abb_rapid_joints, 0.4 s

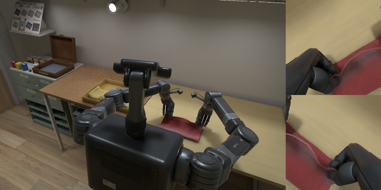R joints 80 23 -69 63 73 -82 33, 599 -119 803, -48 13 -87, 88 15 -46, 0, tips 17 34 125, 22 48 125, 4 46 125, -12 47 122, -28 49 109. L joints 83 17 -74 62 74 -79 44, 599 57 802, -46 -18 -87, -89 7 46, 0, tips 16 -31 124, 22 -46 124, 4 -44 124, -12 -47 122, -28 -49 109. Torso joints 208. Base. Camera -365 -230 1602, 76 38 -54, 44 -90 -1
T_ROB_R: MoveAbsJ [80.3,23.5,-68.7,63.3,73.5,-81.7,32.7], vmax, fine, tool0;
T_ROB_R: g_MoveTo 0.0;
T_ROB_R: Set_thumb [16.5,34.4,125.0];
T_ROB_R: Set_index [22.1,48.1,125.0];
T_ROB_R: Set_middle [4.2,46.1,124.9];
T_ROB_R: Set_ring [-12.2,47.4,121.9];
T_ROB_R: Set_little [-27.7,49.2,109.4];
T_ROB_L: MoveAbsJ [82.5,17.5,-73.7,62.1,73.6,-79.1,44.1], vmax, fine, tool0;
T_ROB_L: g_MoveTo 0.0;
T_ROB_L: Set_thumb [16.1,-31.5,123.6];
T_ROB_L: Set_index [22.0,-45.8,124.2];
T_ROB_L: Set_middle [4.1,-44.2,123.9];
T_ROB_L: Set_ring [-12.1,-47.0,121.9];
T_ROB_L: Set_little [-28.0,-49.3,109.5];
Set_torso [208.0];
Set_base [0.0,0.0,0.0];

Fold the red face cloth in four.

T_ROB_R: MoveAbsJ [80.6,20.1,-68.7,55.4,74.6,-82.1,28.6], vmax, fine, tool0;
T_ROB_R: Set_thumb [16.4,54.1,118.2];
T_ROB_R: Set_index [19.9,37.7,120.7];
T_ROB_R: Set_middle [4.4,41.3,123.4];
T_ROB_R: Set_ring [-12.2,47.5,121.9];
T_ROB_R: Set_little [-27.7,49.5,109.4];
T_ROB_L: MoveAbsJ [82.5,14.2,-73.4,54.1,75.1,-79.5,40.1], vmax, fine, tool0;
T_ROB_L: Set_thumb [16.9,-45.2,119.2];
T_ROB_L: Set_index [20.0,-37.7,120.8];
T_ROB_L: Set_middle [4.8,-42.1,123.1];
T_ROB_L: Set_ring [-12.1,-47.4,121.9];
T_ROB_L: Set_little [-27.9,-49.6,109.5];
Set_base [0.2,0.0,0.0];
